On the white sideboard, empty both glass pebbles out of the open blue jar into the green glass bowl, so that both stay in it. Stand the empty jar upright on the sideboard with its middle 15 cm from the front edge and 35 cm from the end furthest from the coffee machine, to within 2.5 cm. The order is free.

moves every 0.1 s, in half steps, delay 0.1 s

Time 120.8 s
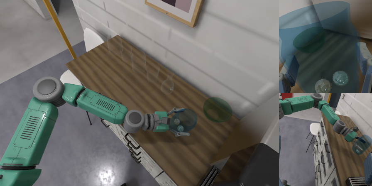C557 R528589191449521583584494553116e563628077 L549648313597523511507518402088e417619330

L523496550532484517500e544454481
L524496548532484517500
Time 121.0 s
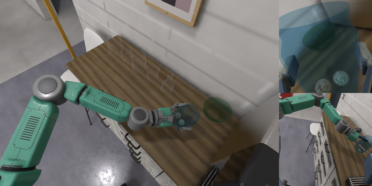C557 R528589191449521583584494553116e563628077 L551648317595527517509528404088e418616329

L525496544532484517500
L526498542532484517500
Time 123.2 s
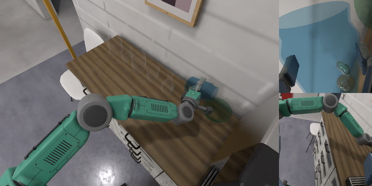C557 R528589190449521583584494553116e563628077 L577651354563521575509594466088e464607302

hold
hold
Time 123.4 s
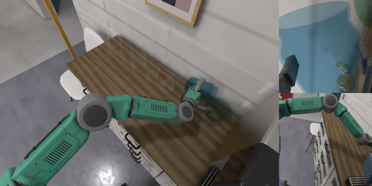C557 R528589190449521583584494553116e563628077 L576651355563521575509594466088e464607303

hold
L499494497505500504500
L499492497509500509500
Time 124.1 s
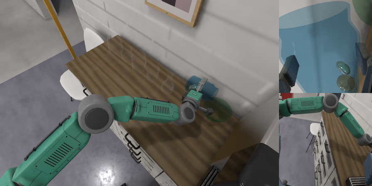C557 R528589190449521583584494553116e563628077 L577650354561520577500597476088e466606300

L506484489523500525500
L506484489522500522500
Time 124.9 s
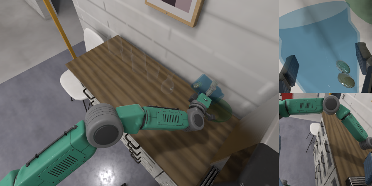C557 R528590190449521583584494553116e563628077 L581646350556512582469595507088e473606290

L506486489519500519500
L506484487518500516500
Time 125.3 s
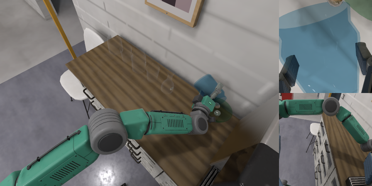C557 R528590190449521583584494553116e563628078 L584644347555508583456588520088e476606286

L508478490519500519500
L508480490518500516500
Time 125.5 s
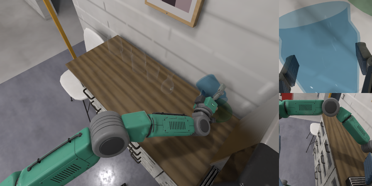C557 R528590190449521583584494553116e563628078 L585642346554506584450583526088e478606284

L503484492515500513500
L501486492509500509500
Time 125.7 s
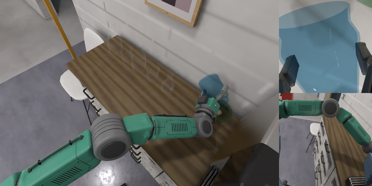C557 R528590190449521583584494553116e563628078 L586640345554503584444576533088e479607281

L499488497505500504500
L496494499
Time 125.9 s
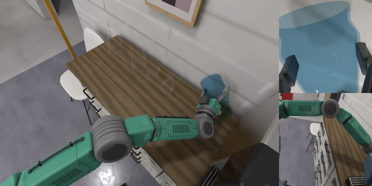C557 R528590190449521583584494553116e563628078 L587639344554503584442573535088e480607281

hold
hold
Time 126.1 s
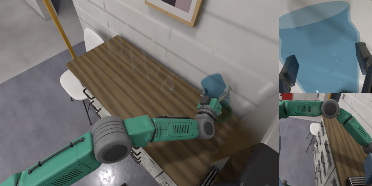C557 R528590190449521583584494553116e563628078 L587639344554502584442573535088e480607281

hold
hold
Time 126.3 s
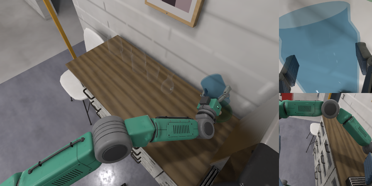C557 R528590190449521583584494553116e563628078 L587639344554502584442573535088e480607281

hold
hold
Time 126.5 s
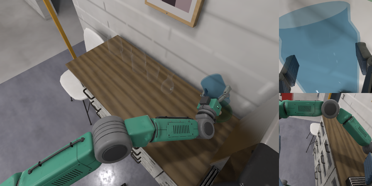C557 R528589190449521583584494553116e563628078 L587639344554502584442573535088e480607281

L484490492497500497500
L468484483494498492500
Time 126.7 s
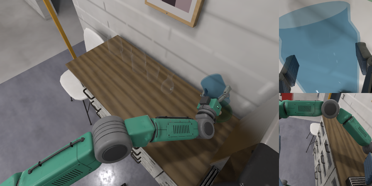C557 R528590190449521583584494553116e563628078 L587639344554502584442573535088e479605281

L445480475491496482500
L429482474487496477500
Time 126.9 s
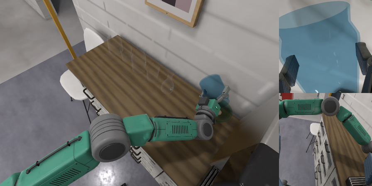C557 R529590191449521583584494553116e563628078 L584638342553502585444576533088e478603281

L416484480484496472500
L411488487483494469500
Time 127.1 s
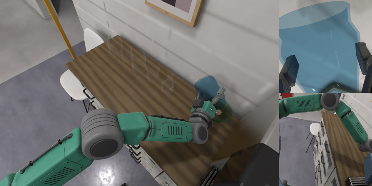C557 R528590190449521583584494553116e563628078 L577637339553502585450582529088e473595282

L413494496482494466500
L417496502482494466500
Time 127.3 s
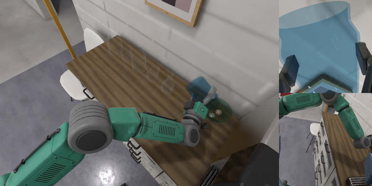C557 R528589190449521583584494553116e563628078 L568636338551501586459588523088e468589285

L422496508482494466500
L423496510484494467500
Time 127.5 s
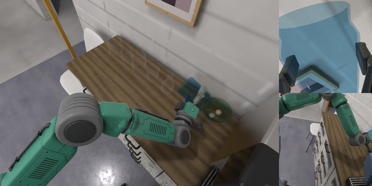C557 R528589190449521583584494553116e563628078 L557636338550501587473595514088e459584290

L426498513484496467500
L428500514482496466500
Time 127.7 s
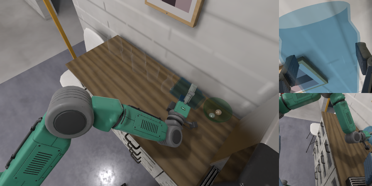C557 R528589190449521583584494553116e563628078 L551636339548501588482598509088e457583292

L431500517482494466500
L433500518481494468500
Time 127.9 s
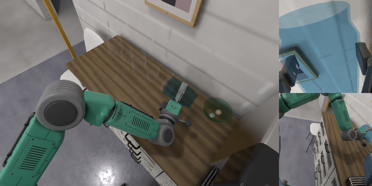C557 R528589190449521583584494553116e563628078 L542636341547501588497600500088e448582299

L434500520481494468500
L434500520484494467500
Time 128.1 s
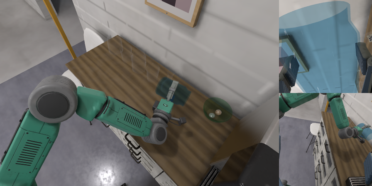C557 R528589190449521583584494553116e563628078 L537636342546502589506600495088e445582301

L436502521484496467500
L437502523484496467500
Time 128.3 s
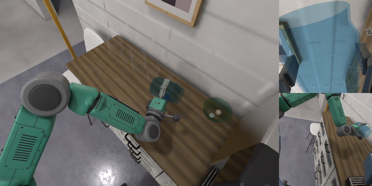C557 R528589190449521583584494553116e563628077 L530637344544502590518598488088e439582305

L439500526482494466500
L439500526481494468500
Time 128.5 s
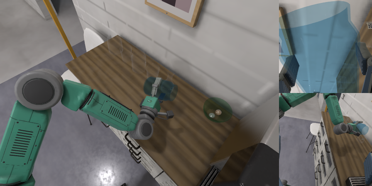C557 R528589190449521583584494553116e563628077 L523637347543503590530594482088e433584309

L441502527483496469500
L440502528484496467500
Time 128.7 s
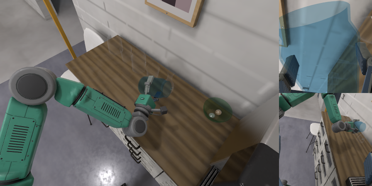C557 R528589190449521583584494553116e563628077 L516638350542505591544586475088e422587315

L439502530484494467500
L439502530481494468500
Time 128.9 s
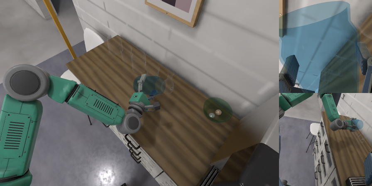C557 R528589191449521583584494553116e563628077 L509638354541505591555578470088e415590319

L441504531481494468500
L441502533484494467500
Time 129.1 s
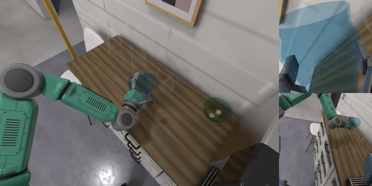C557 R528589191449521583584494553116e563628077 L503639357540508591564569466088e407593321

L440504535483496469500
L439504537483496469500
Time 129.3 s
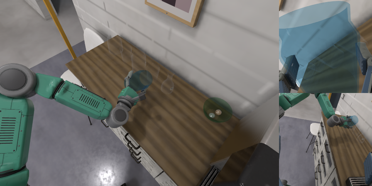C557 R528589191449521583584494553116e563628077 L498640360539508592571561464088e403595323

L439506539484494467500
L439508543484494467500
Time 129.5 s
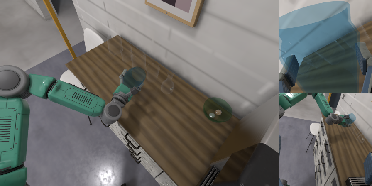C557 R528589191449521583584494553116e563628077 L492641364539510592578549461088e394600324

L438510547483496469500
L435512550483496469500
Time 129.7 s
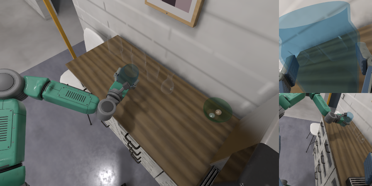C557 R528589191449521583584494553116e563628078 L486642369538511592584537460088e385606326

L434518554482496466500
L435526556483496469500
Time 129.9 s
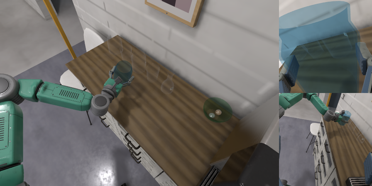C557 R528589191449521583584494553116e563628078 L477644376538514591589520460088e372618325

L442534552487496475500
L454544544491496482500
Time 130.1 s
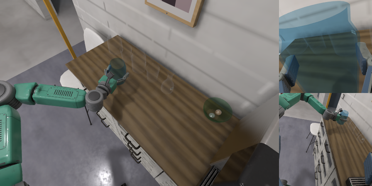C557 R528589191449521583584494553116e563628078 L472647381539515591591510460088e368623324

L472542528495498490500
L487534513
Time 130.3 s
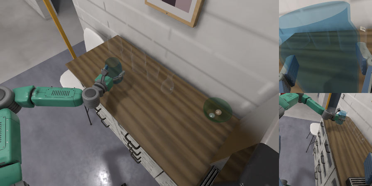C557 R528589191449521583584494553116e563628078 L467652387539516591592502461088e363629323

L495522503
L499516497
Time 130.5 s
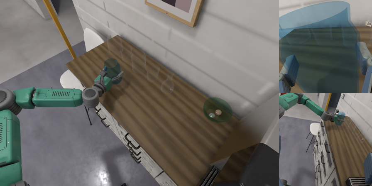C557 R528589191449521583584494553116e563628078 L465657389539516591592500461088e363631323

L499510496
L499506497
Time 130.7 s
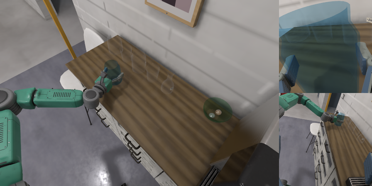C557 R528589191449521583584494553116e563628077 L465659389539516591592500461088e363631323

L499504497
L499504497
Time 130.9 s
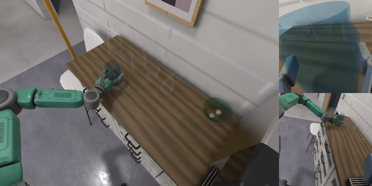C557 R528589191449521583584494553116e563628077 L465661389539516591592500461088e364631323

hold
hold
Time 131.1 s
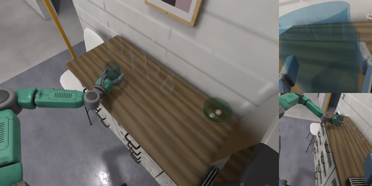C557 R528589191449521583584494553116e563628077 L465662389539516591592500461088e364631323

hold
L499496497
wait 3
L499496497500500500528
hold
hold
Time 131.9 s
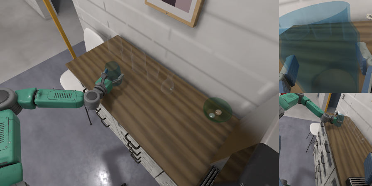C557 R528589191449521583584494553116e563628078 L465662389539516591592500461088e364631323

hold
hold
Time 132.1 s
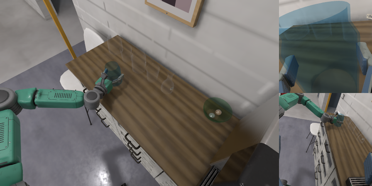C557 R528589191449521583584494553116e563628078 L465662389539516591592500461097e364631323

hold
L498494493
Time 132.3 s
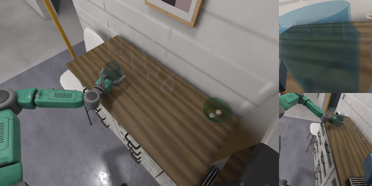C557 R528589191449521583584494553116e563628078 L465662389539516591592500461116e364631323

L492494478
L484488459
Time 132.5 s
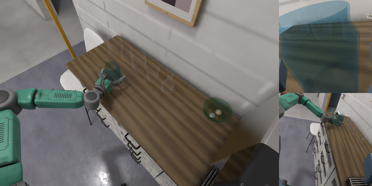C557 R528589191449521583584494553116e563628078 L464662388539516591592500461116e362632323

L476478439
L470464427497500503500
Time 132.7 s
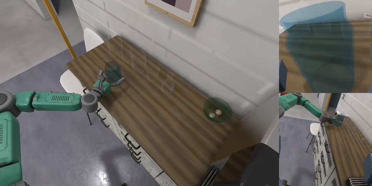C557 R528589191449521583584494553116e563628078 L463661383539516591592500461116e360634322

L467448422487500506500
L468434426478500509500
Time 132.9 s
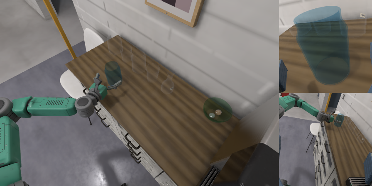C557 R528589191449521583584494553116e563628078 L459657375538519590592500461116e355642319

L475428437473500510500
L482432452477500511500
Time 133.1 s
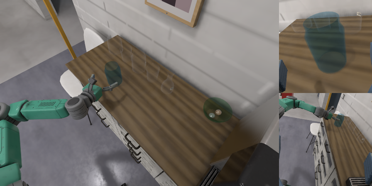C557 R528589191449521583584494553116e563628078 L456650368538528588592500461116e352648316

L489444469485500508500
L494462481491500503500
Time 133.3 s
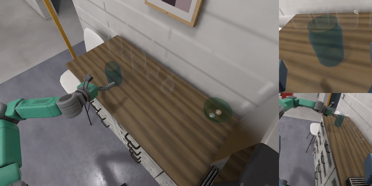C557 R528589191449521583584494553116e563628078 L454643364537536586592500460116e353647317

L497482491
hold
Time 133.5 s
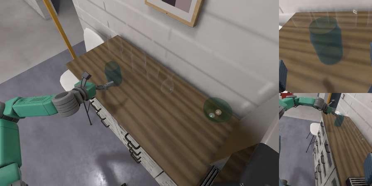C557 R528589191449521583584494553116e563628078 L454640362536539585592500461116e353645317

hold
hold
hold
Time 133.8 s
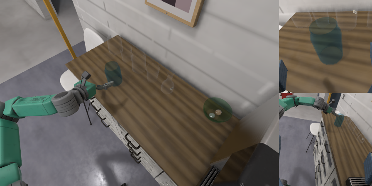C557 R528589191449521583584494553116e563628078 L454640362536539585592500461116e353645317

L501496496
hold
L501494496
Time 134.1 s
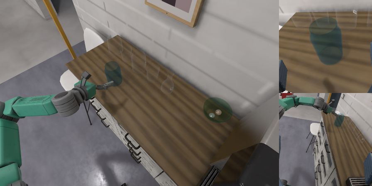C557 R528589191449521583584494553116e563628078 L454640362536539585592500461116e353644317

hold
hold
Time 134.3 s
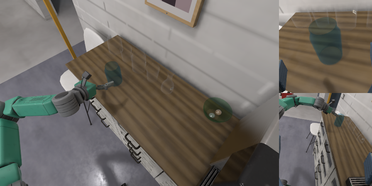C557 R528589191449521583584494553116e563628078 L454640362536539585592500461116e354644318

hold
hold
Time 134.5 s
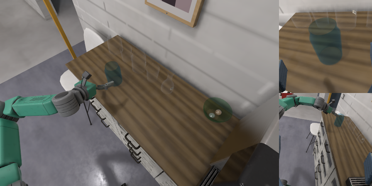C557 R528589191449521583584494553116e563628078 L454640362536539585592500461116e354644318

hold
hold
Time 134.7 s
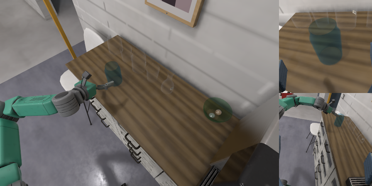C557 R528589191449521583584494553116e563628078 L454640362536539585592500461116e354644318

hold
hold
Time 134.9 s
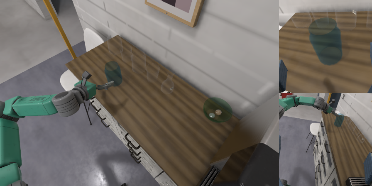C557 R528589191449521583584494553116e563628078 L454640362536539585592500461116e354644318

hold
hold
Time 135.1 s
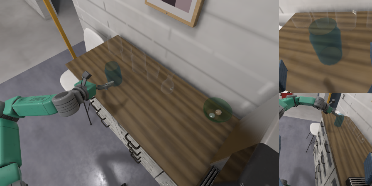C557 R528589191449521583584494553116e563628078 L454640362536539585592500461116e354644318

done
